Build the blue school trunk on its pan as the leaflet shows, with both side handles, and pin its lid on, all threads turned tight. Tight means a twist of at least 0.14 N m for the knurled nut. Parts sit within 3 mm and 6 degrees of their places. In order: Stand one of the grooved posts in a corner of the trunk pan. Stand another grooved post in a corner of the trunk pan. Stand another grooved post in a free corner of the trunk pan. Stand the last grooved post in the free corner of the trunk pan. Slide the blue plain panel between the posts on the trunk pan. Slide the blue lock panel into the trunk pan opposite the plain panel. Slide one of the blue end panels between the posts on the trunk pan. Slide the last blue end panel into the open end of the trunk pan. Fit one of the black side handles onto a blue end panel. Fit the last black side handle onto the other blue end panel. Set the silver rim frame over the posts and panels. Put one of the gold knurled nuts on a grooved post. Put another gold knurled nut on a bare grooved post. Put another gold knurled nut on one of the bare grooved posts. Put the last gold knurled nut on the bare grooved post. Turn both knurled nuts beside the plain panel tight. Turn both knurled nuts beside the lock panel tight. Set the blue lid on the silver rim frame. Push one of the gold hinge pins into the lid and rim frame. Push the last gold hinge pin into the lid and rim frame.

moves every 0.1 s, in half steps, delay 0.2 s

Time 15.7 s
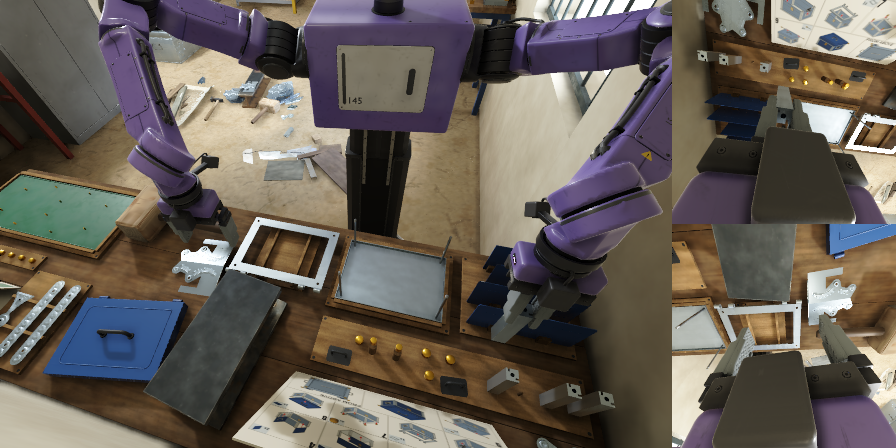C552 R430635348500600500401500513094e405546421 L564620300496598483403500526021e621551372

L353508593e419466487
L355518593e410472486
L357528592e401478484
L358536589e393486487
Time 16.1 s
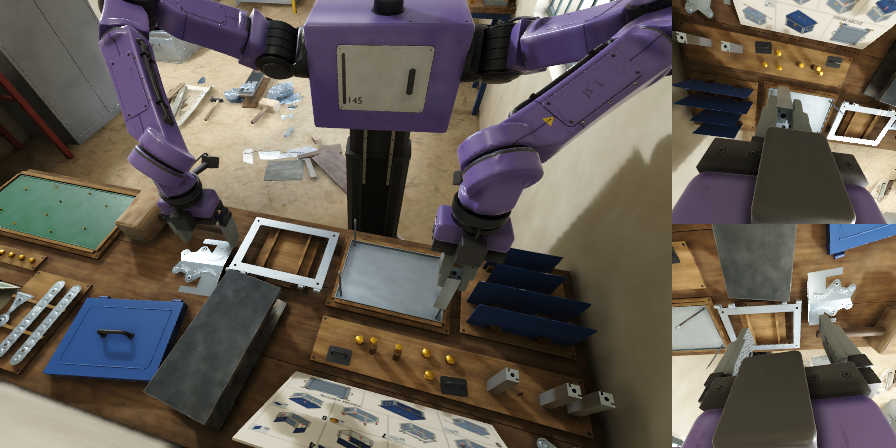C552 R430635348500600500401500513094e405546421 L544618313496598483403500526021e610544371

L358544589e385494487
L361556586e379504489
L368572582e378516491
L384582573e385526493
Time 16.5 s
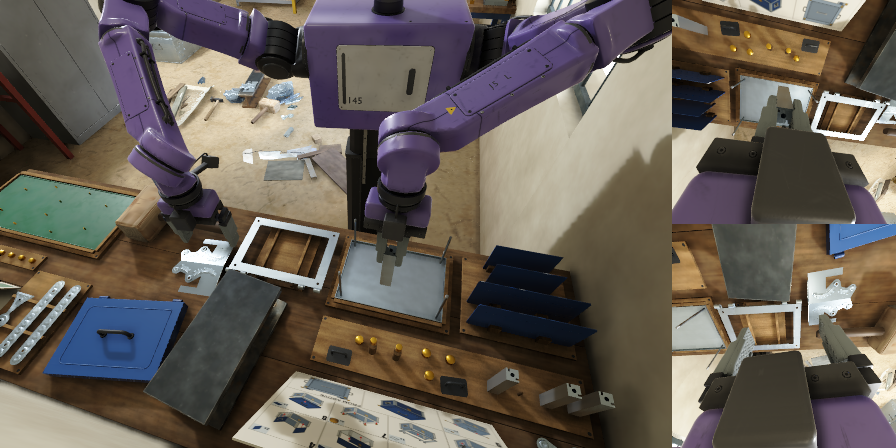C552 R430635348500600500401500513094e405546421 L518623328496598483403501526021e593541368

L420566552e417526496
L456538528
hold
hold
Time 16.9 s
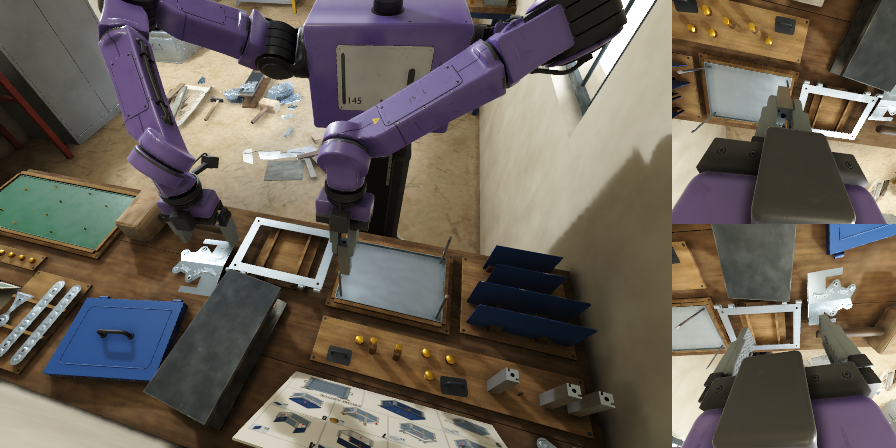C552 R430635348500600500401500513094e405546421 L499634340496599483403501526021e575544367

hold
hold
L499504498
L501508498
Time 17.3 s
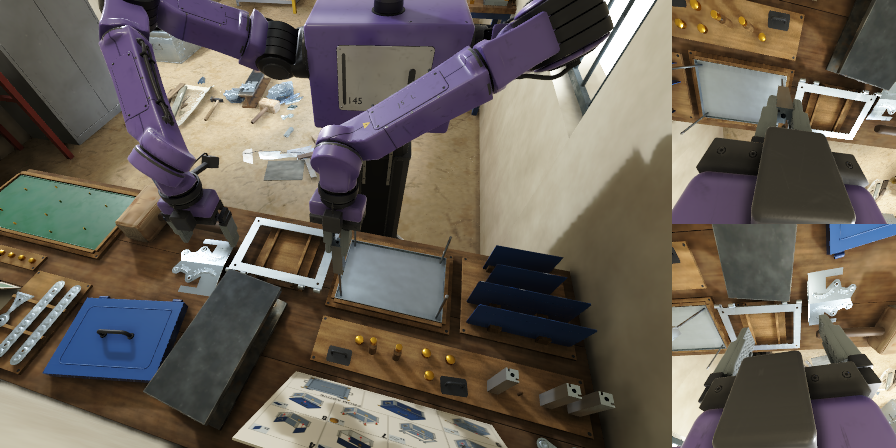C552 R430635348500600500401500513094e405546421 L497636341495598483403500526021e573545367

L501514498
L502520499
hold
L500510500
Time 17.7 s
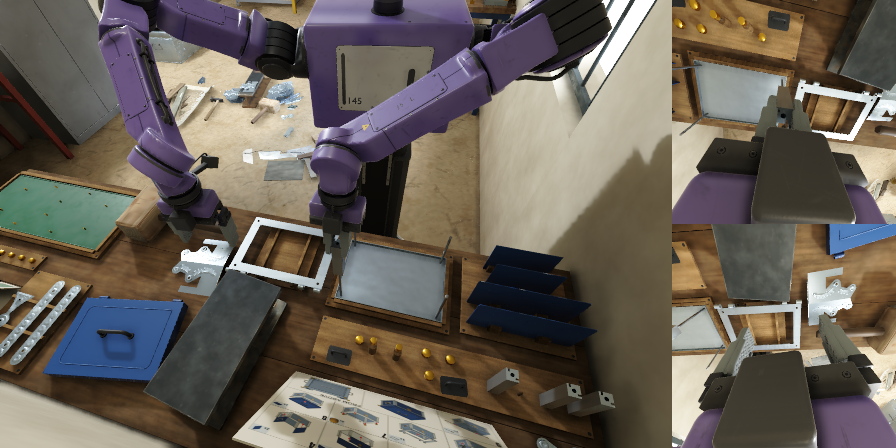C552 R430635348500600500401500513094e405546421 L497637341495598483403500526021e573545367

hold
hold
hold
L501526502
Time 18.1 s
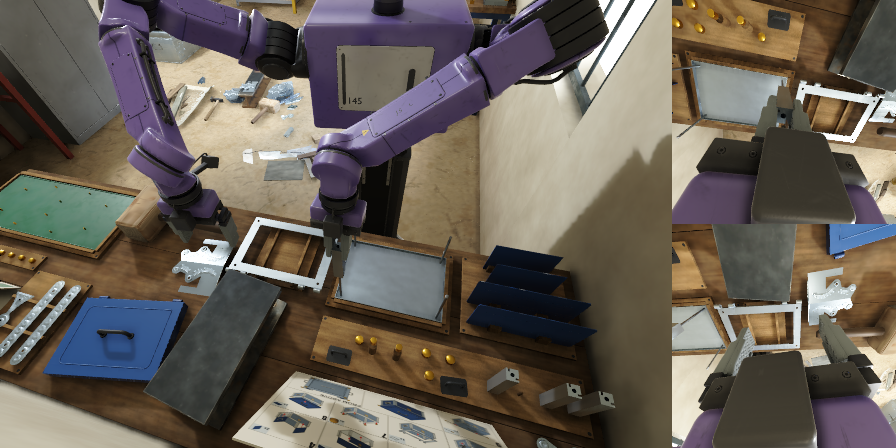C552 R430635348500600500401500513094e405546421 L497639341495598483403500526021e572546366

L501554502e486528488
L501576502e481538485
L502582499e478542484
L500584500e477542486
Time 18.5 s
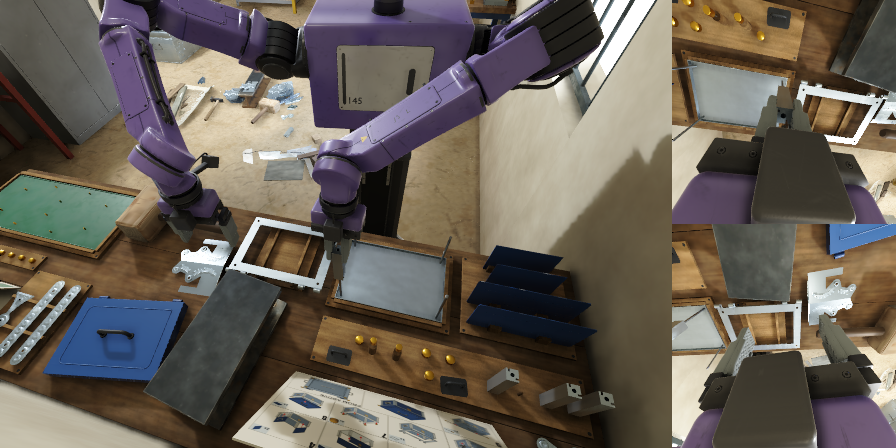C552 R430635348500600500401500513094e405546421 L497644341496599483403500526021e571547366

L502584499e476542489
L501584502e476548489
L502582499
L501566502
